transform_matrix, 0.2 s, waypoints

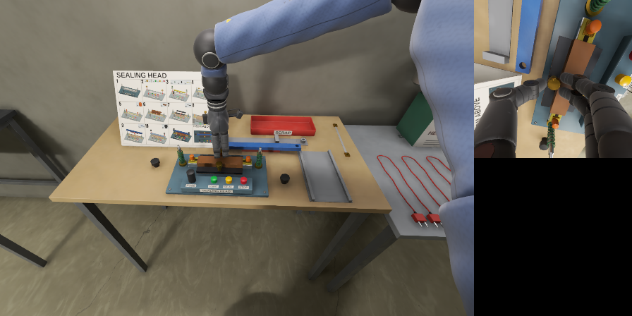R 725 14 63, 0 0 -100, -100 -9 0, 24, tips 0 -24 176, 15 23 178, -15 22 178. Base. Head -4 43. Camera 139 -10 574, 72 -5 -69, -7 -100 0
matrix: 0.089 -0.996 -0.002 0.725 -0.996 -0.089 0.004 0.014 -0.004 0.001 -1.000 0.063; gripper: 0.024; thumb: 0.000 -0.024 0.176; index: 0.015 0.023 0.178; middle: -0.015 0.022 0.178
base: 0.000 0.000 0.000
head: -0.070 0.758

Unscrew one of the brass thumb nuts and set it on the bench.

matrix: 0.019 -1.000 -0.002 0.725 -1.000 -0.019 0.004 0.014 -0.004 0.002 -1.000 0.064; thumb: 0.000 -0.025 0.176; middle: -0.015 0.023 0.178
base: 0.000 0.000 0.001
